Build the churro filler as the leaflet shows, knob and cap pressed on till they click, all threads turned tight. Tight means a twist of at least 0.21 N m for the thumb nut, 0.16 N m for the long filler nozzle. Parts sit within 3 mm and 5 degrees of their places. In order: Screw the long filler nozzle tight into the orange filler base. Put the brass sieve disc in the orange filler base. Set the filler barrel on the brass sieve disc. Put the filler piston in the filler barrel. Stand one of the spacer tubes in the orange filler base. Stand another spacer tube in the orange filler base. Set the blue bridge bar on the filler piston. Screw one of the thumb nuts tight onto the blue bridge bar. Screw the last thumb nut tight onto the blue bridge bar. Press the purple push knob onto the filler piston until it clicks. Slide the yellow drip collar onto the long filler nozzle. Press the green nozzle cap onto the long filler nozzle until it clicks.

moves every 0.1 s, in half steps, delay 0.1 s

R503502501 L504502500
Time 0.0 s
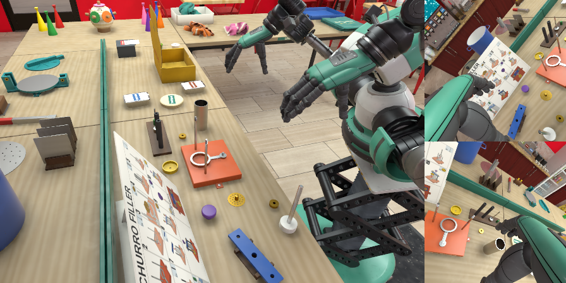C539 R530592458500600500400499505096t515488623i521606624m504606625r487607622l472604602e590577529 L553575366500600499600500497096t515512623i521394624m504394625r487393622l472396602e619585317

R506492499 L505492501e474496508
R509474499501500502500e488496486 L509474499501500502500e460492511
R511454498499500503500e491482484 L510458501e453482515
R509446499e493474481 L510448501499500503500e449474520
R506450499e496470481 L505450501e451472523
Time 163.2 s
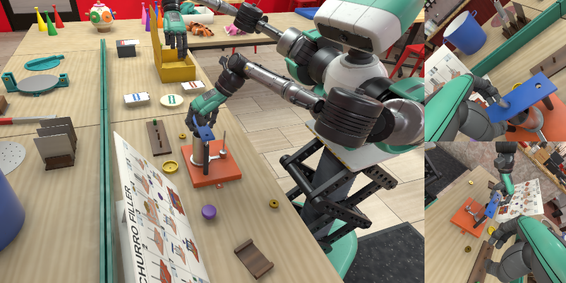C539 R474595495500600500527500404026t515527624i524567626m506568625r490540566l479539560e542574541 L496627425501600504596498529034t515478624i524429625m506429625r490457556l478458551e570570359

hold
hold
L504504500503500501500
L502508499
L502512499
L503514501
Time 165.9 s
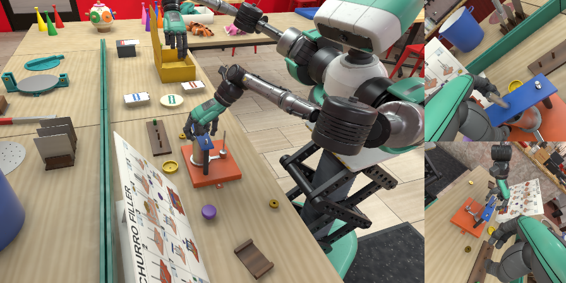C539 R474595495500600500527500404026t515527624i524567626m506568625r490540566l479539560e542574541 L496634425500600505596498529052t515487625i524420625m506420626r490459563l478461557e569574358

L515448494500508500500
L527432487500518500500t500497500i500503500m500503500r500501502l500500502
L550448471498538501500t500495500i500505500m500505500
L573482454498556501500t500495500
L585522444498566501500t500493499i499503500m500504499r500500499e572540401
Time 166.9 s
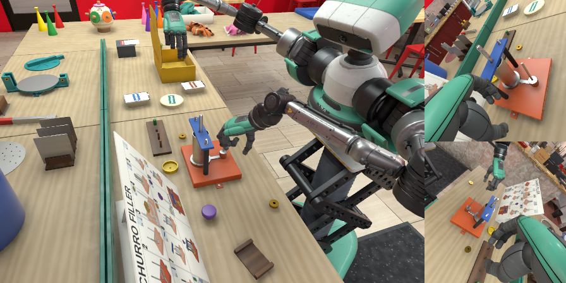C539 R474595495500600500527500404026t515527624i524567626m506568625r490540566l479539560e542574541 L524635406501600502586500448042t515482625i524425625m506425625r489460566l478461560e598581328

L585572447500574500500
L585572447498572501500
L583572448498570501500
L579572450500564500500
L568566458499554498500
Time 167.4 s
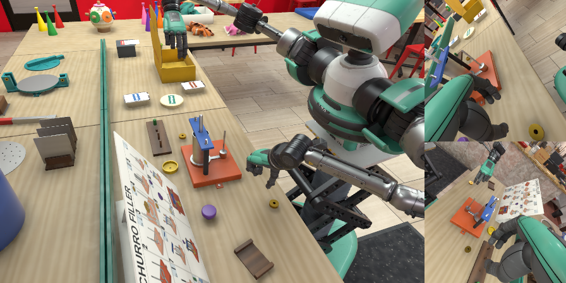C539 R474595495500600500527500404026t515527624i524567626m506568625r490540566l479539560e542574541 L545652392499600500538500408042t515482625i524425625m506425625r490460566l478461560e620593319

L553560467499540498500
L535548480499524498500
L519536489499512498500
L510520497
hold
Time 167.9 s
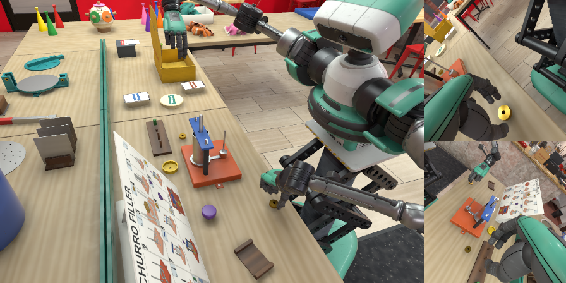C539 R474595495500600500527500404026t515527624i524567626m506568625r490540566l479539560e542574541 L554664386500600500513500401042t515482625i524425625m506425625r490460566l478461560e627597319

hold
hold
L499512503
L498524504t500496500i500503500m500502500e463504503
L499530503i499501500m500501500
L501526502t501492499i499504500m500503500r500500498l501500498
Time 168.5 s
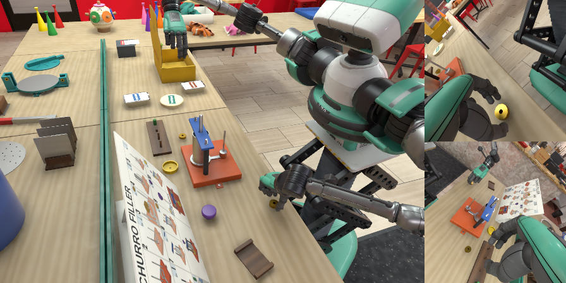C539 R474595495500600500527500404026t515527624i524567626m506568625r490540566l479539560e542574541 L554668386500600500513500401039t515480625i524427625m506426625r490460566l478461560e625598319

L505518501t500496500i500504500m500504500r499500500l501500500
Lt500496500i500505500m500505500
Lt500497500i500505500m500505500r500500501l500500501
Lt500496500i500505500m500505500
Lt500496500i500505500m500505500
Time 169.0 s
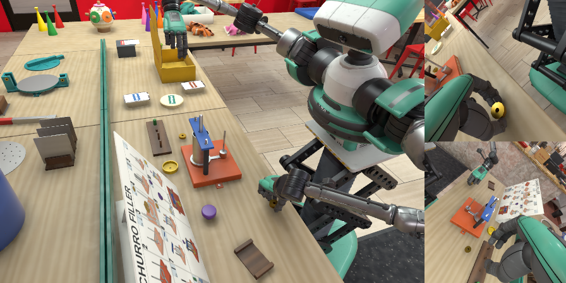C539 R474595495500600500527500404026t515527624i524567626m506568625r490540566l479539560e542574541 L554670386500600500513500401026t515474624i524433625m506432625r490460566l479461560e625599319

Lt500501500i500500499m500505500
Lt500498500i500502500m500501500
Lt500491498i499504499m500502499r500500499l500500499
L502500499t501485496i499507499m500504498r500500497l501500497
L501490502
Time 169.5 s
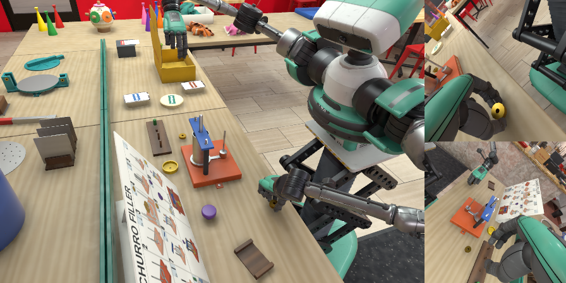C539 R474595495500600500527500404026t515527624i524567626m506568625r490540566l479539560e542574541 L554670386500600500513500401023t515473625i524434626m506435625r490460565l479461559e625598319

L498476504500496500500i499508498m500506498r500500497l501499497
L487464510500482500500r500500497l501500497
L477456516500468500500r500500497
L462450522500452500500t501485496i499509497m499507497r500500497l500500498
L453446527500438500500t502484495i499510497r500500497l500500498
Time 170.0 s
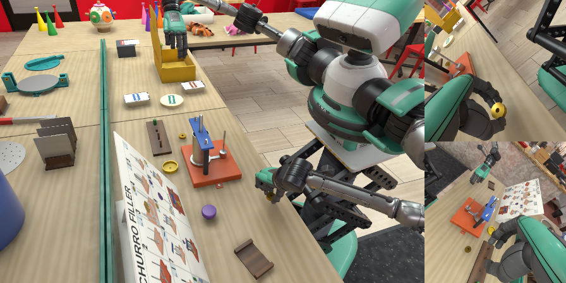C539 R474595495500600500527500404026t515527624i524567626m506568625r490540566l479539560e542574541 L550662388500600500529500404022t515472624i524435626m507435625r491460561l480461555e625597319

L450446529500428500500t502483495m499508497e456474504
L449448532500424500500r500499498l500499498e443474510
L449450532500420500500i498510497m500507498e432476514
L449450532500416500500e420476518
L451452531500412500500r499499499l500499499e407476526
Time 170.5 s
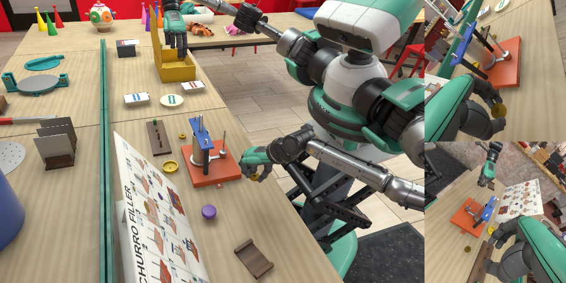C539 R474594495500600500527500404026t515527624i524567626m506568625r490540566l479539560e542574541 L536648396501600500581499441021t515471624i524435625m506436625r491460557l479460552e617591320

L448450530499408503500e390468542
L446450531499408503500
L447448533500408500500r500498499l500499500
L449450532500410500500
L449450532500412500500e390468598
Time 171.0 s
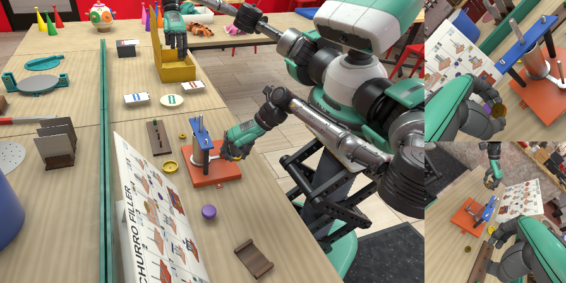C539 R474595495500600500527500404026t515527624i524567626m506568625r490540566l479539560e542574541 L521635403500600500599500517021t515471624i524435625m506436625r490458556l478458551e593582330

L449452532500416500500e403470604
L449452532499420498500e415476609
L450458533499424498500e430472612
L451464531500430500500e444470611
Re476496466 L458482527500442500500e458482600
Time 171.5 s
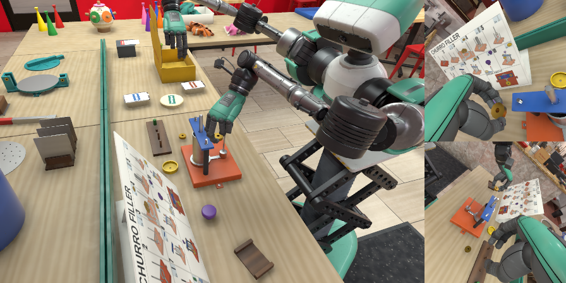C539 R474595495500600500527500404026t515527624i524567626m506568625r490540566l479539560e542574541 L507623411500600500563500578021t515471624i524435625m506436625r490457556l478458551e571572355

L466502522500454500500e468494585
L479520512501472502500e478506554
Re473500465 L491524505501488502500e484512528
L503520501
hold
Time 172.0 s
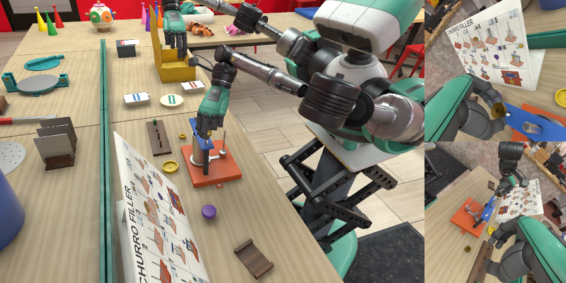C539 R474595495500600500527500404026t515527624i524567626m506568625r490540566l479539560e542574541 L500625415500600500538500592021t515471624i524435625m506436625r490457556l478458551e566568372

L503500501
hold
hold
L504504500498500501500
L503508501497500502500
L503510501497500502500
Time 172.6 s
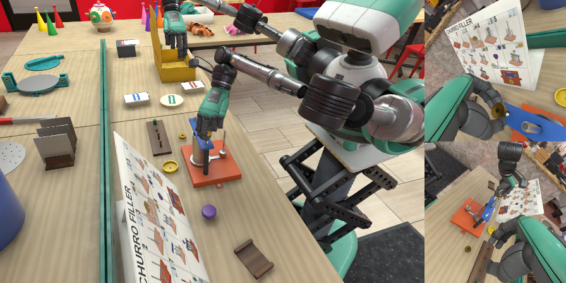C539 R474595495500600500527500404026t515527624i524567626m506568625r490540566l479539560e542574541 L500625414500600500538500592021t515471624i524435625m506436625r490457556l478458551e565569372

L503510501497500502500
L503510501
L505512501
L505514501
L504516500
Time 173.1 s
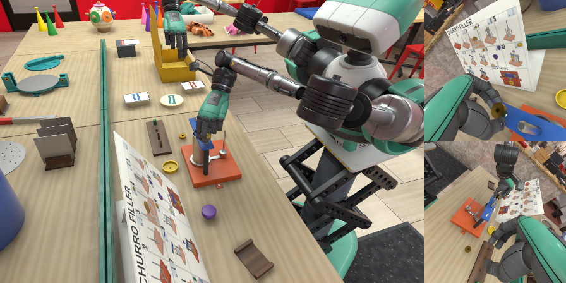C539 R474595495500600500527500404026t515527624i524567626m506568625r490540566l479539560e542574541 L499628414499600497538503592021t515471624i524435625m506436625r490457556l478458551e565570372

L503516501
L503512501
L503508501
hold
hold
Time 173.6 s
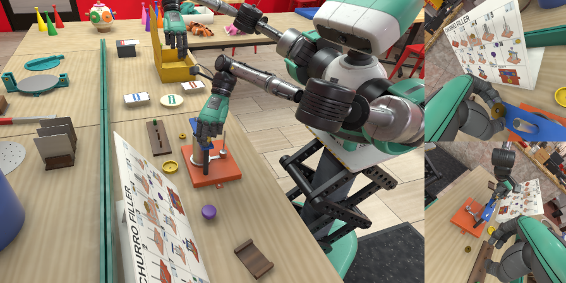C539 R474595495500600500527500404026t515527624i524567626m506568625r490540566l479539560e542574541 L500631415499600497538503592021t515472624i524435625m506436625r490457556l478458551e564571372

R504502500
L503502501501504502500
L502502499501524502500
L502502499500550500500
L502502499500582500500e524500438
L502502499500608500500
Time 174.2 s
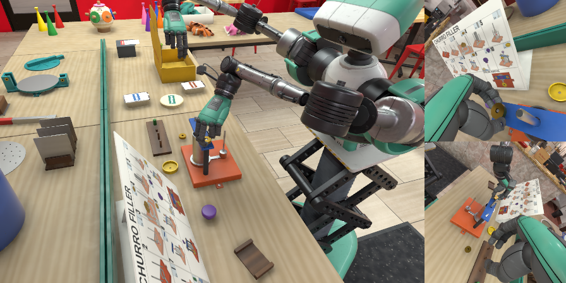C539 R474594495500600500527500404026t515527624i524567626m506568625r490540566l479539560e542574541 L500631415498600498559503581021t515472624i523435625m506436625r490457556l478458551e566571368

L502502499500620500500e546516404
L503502501500620500500
L501502502501600502500
L501502502501574502500t501487497i499508498m500504498e523532457
L501502502501540502500t500495499i500503499m500501499
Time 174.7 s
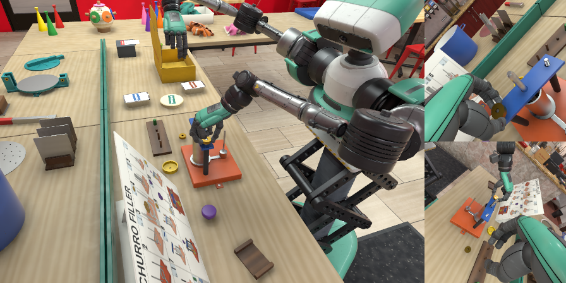C539 R474594494500600500527500404026t515527624i524567626m506568625r490540566l479539560e542574541 L499631414497600500600503499021t515472624i523435625m506437625r490457556l478458551e578573346

L499502503t500501500i500499500m500499500
L489500504t500501500i500498500m500498500
L479500503t500501499i500497500m500498500
L475500493t500499499i500497500m500497500
L479502484500500500500t501498499i500494500m500494500r500501501l500501501
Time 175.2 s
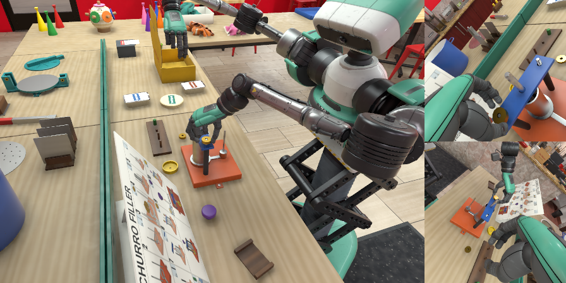C539 R474594495500600500527500404026t515527624i524567626m506568625r490540566l479539560e542574541 L497631415497600501599503487035t515483625i524433625m506434625r490457556l478458551e579574344

L476502482t499496499i500493500m500492500r500501502l500500503
L472502488t499492499i500495500r500502506l500501504
L473500502t500490499r500501504l501503504
L477500516t502489499l501502505
L484500525t504489499r500500502
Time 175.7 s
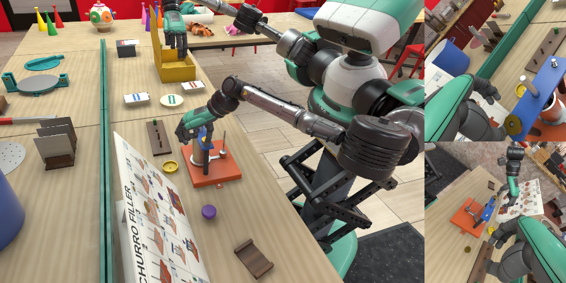C539 R474595494500600500527500404026t515527624i524567626m506568625r490540566l479539560e542574541 L490631412497600500599503486044t511485624i524426625m506426625r490459561l478461556e578576345

L493500532t506492499e472504535
L505500532t506496500r500500502l500500502
L515500530t506500501r500500502
L525504520t501504501r500500502
L529504511t499506501r500500502
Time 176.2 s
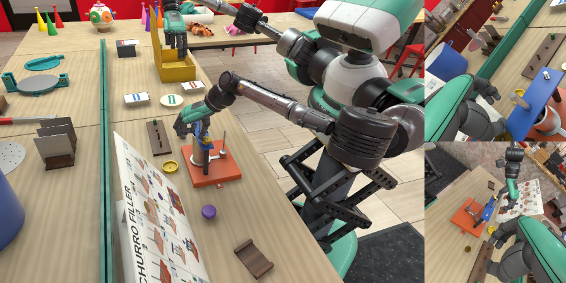C539 R474595495500600500527500404026t515527624i524567626m506568625r490540566l479539560e542574541 L490630418497600501599503487033t517474623i524426625m506426625r490459564l478461560e574574350

L530504499t498507501
L530504488t497509501r500501501
L524504477t495510501
L515502470t494510501
L503502466t492508500
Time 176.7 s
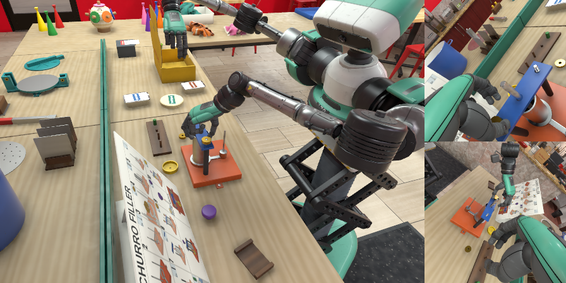C539 R474595495500600500527500404026t515527624i524567626m506568625r490540566l479539560e542574541 L495631418497600501599503487040t521481624i524426625m506426625r490460566l478461560e577574347

L491502468t491502500
L480502477t492498500
L474502487t494494500
L476500502t498493499
L480500514t501493499
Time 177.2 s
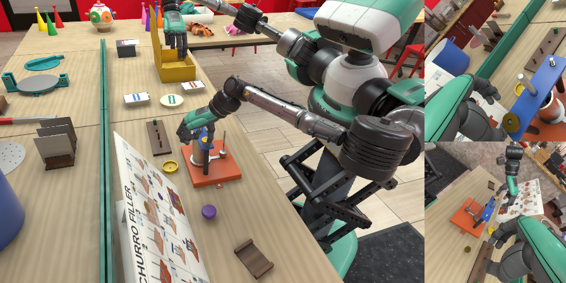C539 R474595494500600500527500404026t515527624i524567626m506568625r490540566l479539560e542574541 L491631411497600501599503487045t509486625i524426625m506426625r490460566l478461560e578576344

L487500521t503494500e472504532
L493500527t506495500
L504500530t508496500
L515500530t509498500
L527502523t508502501
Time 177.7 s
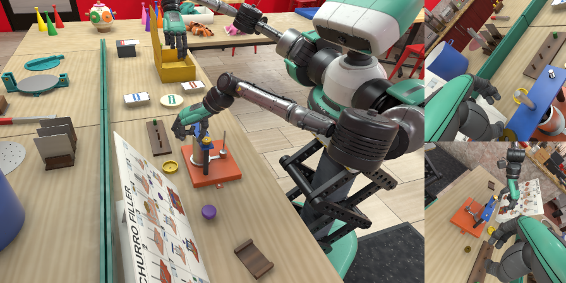C539 R474595494500600500527500404026t515527624i524567626m506568625r490540566l479539560e542574541 L488631417497600501599503487034t510475623i524426625m506426625r490460566l478461560e575575349

L533504513t507505501
L535504501t505507502
L531504489t502509502
L525504479t498510501
L516504472t495509501
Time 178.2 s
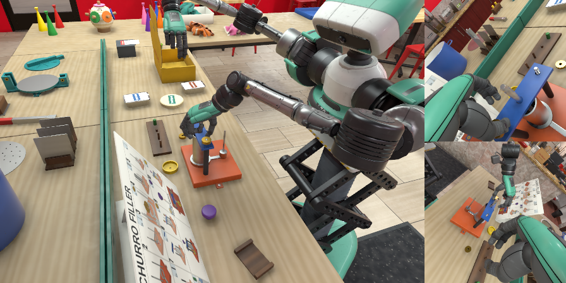C539 R474595495500600500527500404026t515527624i524567626m506568625r490540566l479539560e542574541 L495631418497600501599503487037t522478624i524426625m506426625r490460566l478461560e576574348

L504502467t493507500
L493502467t491503500
L482502476t491498499
L476502486t492494499
L472502500t495491499e478510522
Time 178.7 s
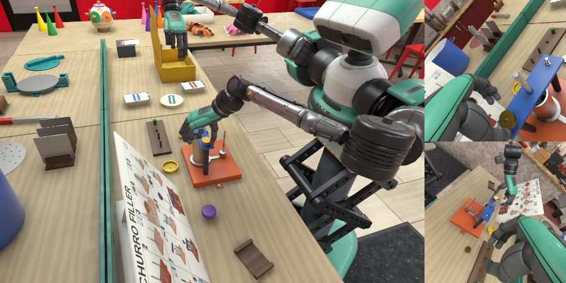C539 R474594494500600500527500404026t515527624i524567626m506568625r490540566l479539560e542574541 L493631412497600501599503487050t514491625i524426625m506426625r490460566l478461560e579575344

L476500511t499489500
L485500522t503489500
L495502528t505492500
L505502529t507495500
L514502529t508498500
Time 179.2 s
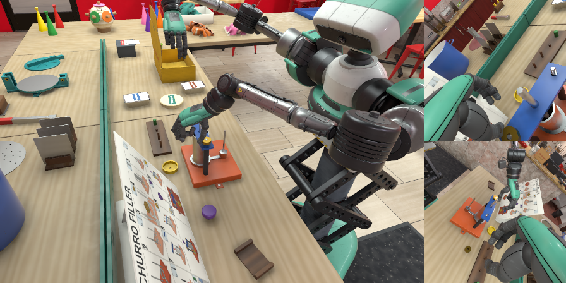C539 R474595494500600500527500404026t515527624i524567626m506568625r490540566l479539560e542574541 L488631415497600501599503487036t509476623i524426625m506426625r490460566l478461560e575575348

L525502523t507502501
L531504514t506505501
L535504501t503507501
L532502488t501508501
L537504476t498509501e512508481
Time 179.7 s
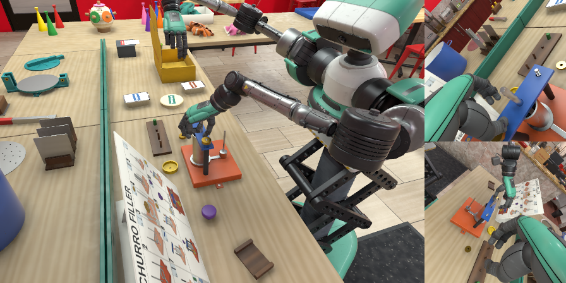C539 R474595495500600500527500404026t515527624i524567626m506568625r490540566l479539560e542574541 L494631419497600501599503487033t520474624i524426625m506426625r490460566l478461560e575574349

L540504470t496509501e520504475
L528502477t494507501
L513500490t496502500
Lt498498500
hold
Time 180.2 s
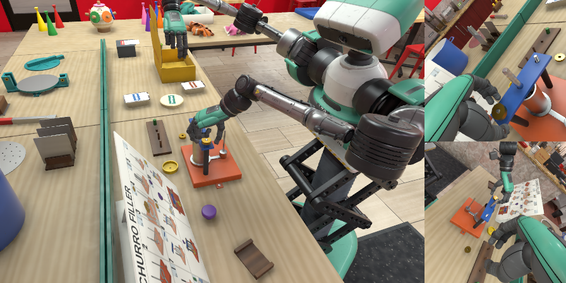C539 R474594494500600500527500404026t515527624i524567626m506568625r490540566l479539560e542574541 L499631414497600501599503487043t515484625i524426625m506426625r490460566l478461560e580574343

hold
hold
L492502502
L479502503
L478504494
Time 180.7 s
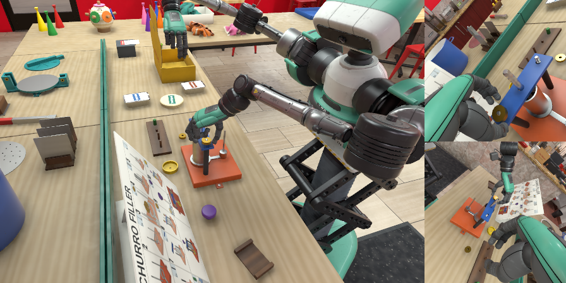C539 R474594495500600500527500404026t515527624i524567626m506568625r490540566l479539560e542574541 L498631415497600501599503487041t515482625i524426625m506426625r490460566l478461560e580574344

L481502483t500497499
L480502481t500492499
L475500489t500490499
L473500502t500488499
L476500514t502488499
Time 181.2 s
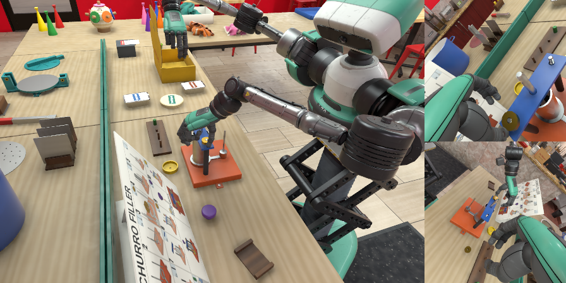C539 R474594494500600500527500404026t515527624i524567626m506568625r490540566l479539560e542574541 L492632411497600501599503487045t512486624i524426625m506426625r490460566l478461560e578575344

L484500525t504489499
L495500531t506493499
L506500531t506497500
L516502528t505501501
L524502521t502504501e489504513
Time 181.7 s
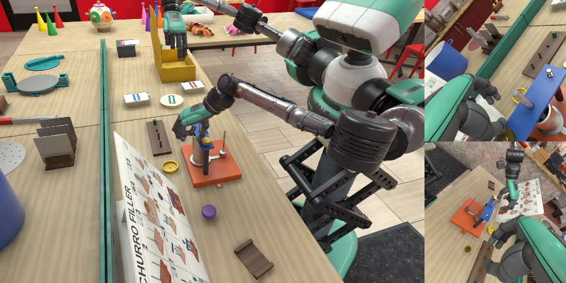C539 R474595495500600500527500404026t515527624i524567626m506568625r490540566l479539560e542574541 L489631417497600501599503487032t516473623i524426625m506426625r490460566l478461560e575575349

L530502513t501506501e498500504
L532502500t499507501
L530504488t498508501
L522504478t496510501
L514504471t494510501
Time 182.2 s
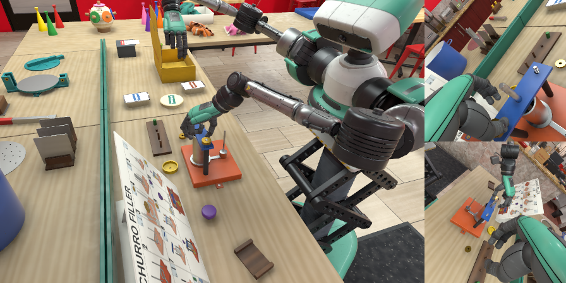C539 R474595495500600500527500404026t515527624i524567626m506568625r490540566l479539560e542574541 L495632418497600501599503487035t521476624i524426625m506426625r490460566l478461560e576574348

L502502467t492508500
L491502468t491503500
L482500476t491498499
L476500486t494494499
L473500502t497492500
